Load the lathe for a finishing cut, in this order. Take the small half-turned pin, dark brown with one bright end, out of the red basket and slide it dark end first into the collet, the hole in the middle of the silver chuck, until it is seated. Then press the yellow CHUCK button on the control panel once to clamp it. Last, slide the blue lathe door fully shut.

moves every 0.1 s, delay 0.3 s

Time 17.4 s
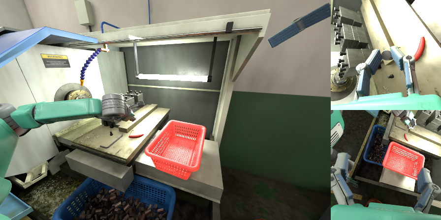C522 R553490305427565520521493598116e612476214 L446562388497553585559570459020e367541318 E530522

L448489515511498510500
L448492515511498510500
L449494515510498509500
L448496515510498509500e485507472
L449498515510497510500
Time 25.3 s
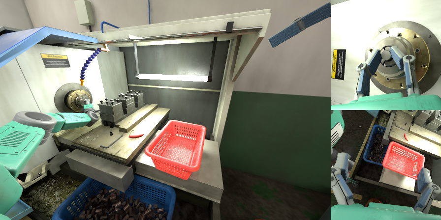C522 R553490305427565520521493598116e612476213 L346567454448473581490596526020e381550330 E530522

hold
hold
hold
L500497490
L499497480
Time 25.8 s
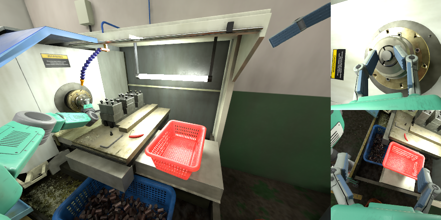C522 R553490305427565520521493598116e613476213 L346567454448473581490596526033e382550330 E530522

L493497467
L489497458
L492496451500500500500
L502494450499501499500
L519490457497504497500
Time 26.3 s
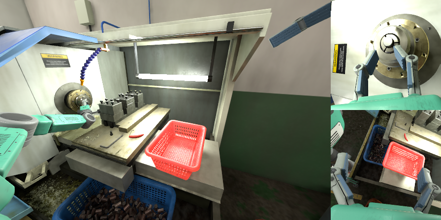C522 R554490305427565520520493598116e613477213 L343567439448473581490596525033e369548319 E530522

L536487466496506495500
L546485474495507494500
L549486480494507493500
L550486481493508493500
L550486481493508493500e497498495
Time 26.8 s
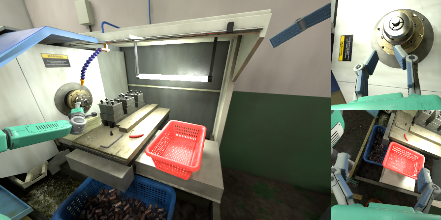C522 R554490305427565520520493598116e613477213 L356563422452482586499598520033e354553297 E530522

L550486481494508493500
L550487481493508493500
L550486481493507493500
L549486481493507493500
L550486481494508493500
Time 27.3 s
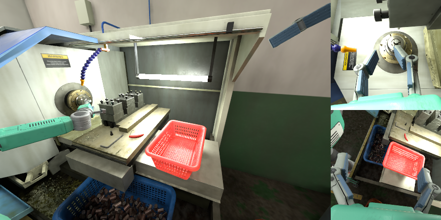C522 R554490305427565520520493598116e613477214 L383557412464499593514599506033e352553294 E530522

L550486480494508493500
L549486480493507493500
L549486481493507493500
L550486481493507493500
L550487480493507493500
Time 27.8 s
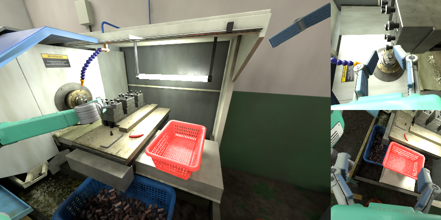C522 R554490305427565520521493598116e612477214 L409551403477515596527596491033e354550299 E530522

L550486480494508492500
L549486480494508492500
L549487480493507493500
L549486480493507493500
L547487481493507493500
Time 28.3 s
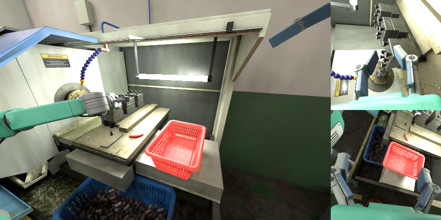C522 R553490305427565520521493598116e612477214 L436545393494529596538589475033e362543311 E530522

L544487482494507494500
L536489485495506495500e519488516
L526492488497504496500
L514496493498502498500
hold
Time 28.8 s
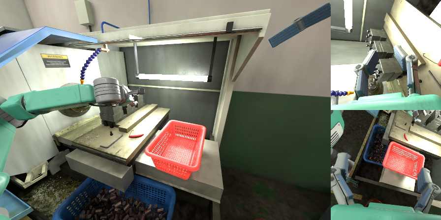C522 R553490305427565520521493598116e612476214 L461538384510540591544580460033e372532322 E530522

hold
hold
hold
hold
L500498499
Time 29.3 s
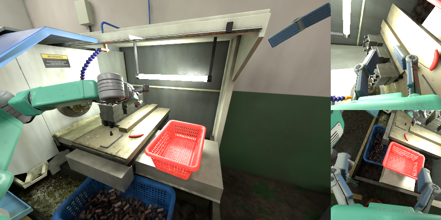C522 R553490305427565520521493598116e612476214 L463538383511541590544579458033e374531323 E530522

hold
L500499499
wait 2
B499500500
B492499502
B480497504
B466495507
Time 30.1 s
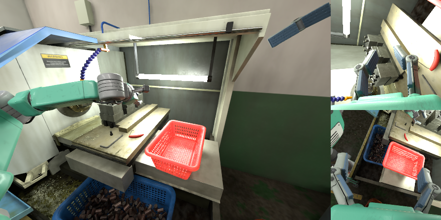C522 R553490305427565520521493598116e612476214 L463538383511541590544579458033e374531323 E530522

B454494510
B445493512
B441492512
B441492512
B444493512
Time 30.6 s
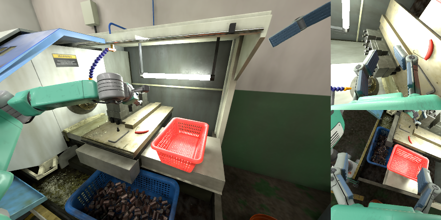C522 R553489304427565520520493598116e611476210 L463538383511541590544579458033e373531319 E530522

B451494511
B463495508
B476497505
L502500503500500500500 B489499503
B490501502
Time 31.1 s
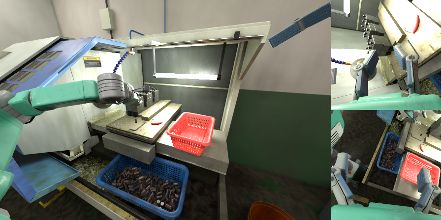C522 R553489305427565520521492598116e612477215 L463538384511541591545579459033e375532325 E530522

B479502504
B463504508
B451505510
B445506511
B446505511
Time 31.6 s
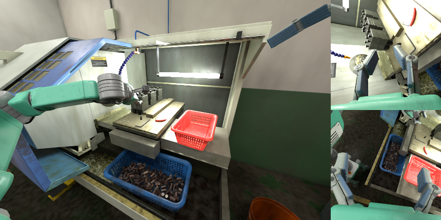C523 R553490306427565520520494598116e609476211 L462539384511542590544579458033e371531319 E530522

B453504510
B465503508
B480502504
B491503502
B489509503
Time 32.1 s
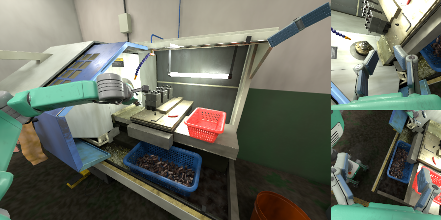C522 R553489305427566520521493598116e612477213 L463538384512541591545579459033e374532322 E530522

B477518506
B465527509
B457532511
B455534511
B457531510
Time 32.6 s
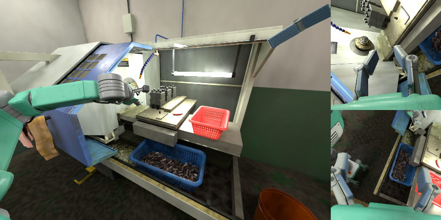C522 R553490305426565520521493598116e606476213 L462538384511541590544580459033e367532321 E530522

L502500501 B465525509
B475517507
B488507503
B494506502
R510500497 B491515504
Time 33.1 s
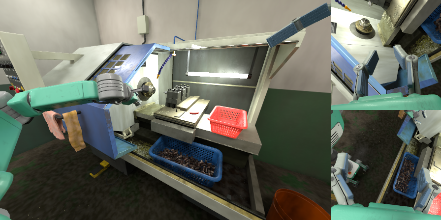C522 R553489305428566520521493598116e613476213 L463539384512541590545579458033e375531322 E530522

B483530507
B476542509
B472549511
B472550511
B474544510
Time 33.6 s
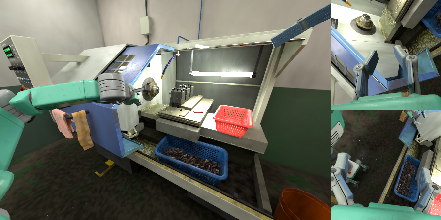C522 R553490305426564520521493598116e604476216 L462537384511541591543580459033e365532324 E530522

B479533508
B486519505
B494506502
B497504501
B495513500
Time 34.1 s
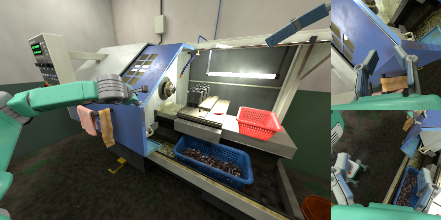C522 R553489305428566520520493598116e616476212 L464539383512541590545579458033e379531322 E530522

B491526500
B486537500
B482546500
B479553499
B477557499
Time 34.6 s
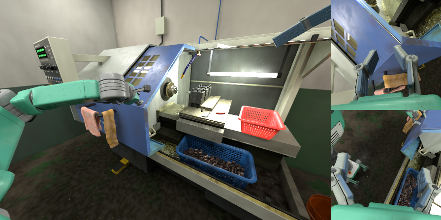C522 R554490305426564521521493598116e605476216 L462537383511540591543580459033e367532325 E530522

B475559500
B475559500
B474560500
B475559500
B476558500
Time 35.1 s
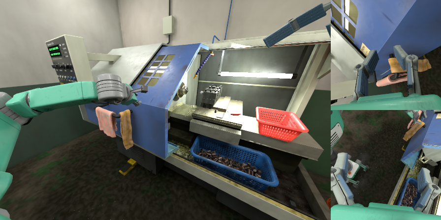C522 R552490305427566520520493598116e611476214 L462539384511541591545579459033e374532323 E530522

B478555500
B480549500
B483541500
B486533500
B490523500
